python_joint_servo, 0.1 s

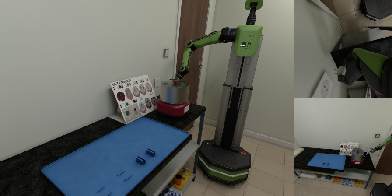R joints -50 66 97 -41 -63, 244 -622 125, 49 -84 -25, -6 25 -97, 19, tips 14 25 123, 15 74 125, 7 45 63, -10 43 55. Torso joints 880. Base. Camera 1826 -1 569, -84 -44 -33, -47 88 3
arm.servo_j([-0.874, 1.159, 1.690, -0.723, -1.092])
arm.gripper.move(0.019)
arm.move_thumb(0.014, 0.025, 0.123)
arm.move_index(0.015, 0.074, 0.125)
arm.move_middle(0.007, 0.045, 0.063)
arm.move_ring(-0.010, 0.043, 0.055)
torso.move(0.880)
base.move(0.000, 0.000, 0.000)

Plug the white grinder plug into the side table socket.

arm.servo_j([-0.843, 1.171, 1.705, -0.792, -1.248])
arm.gripper.move(0.005)
arm.move_thumb(0.018, 0.066, 0.105)
arm.move_index(0.023, 0.026, 0.102)
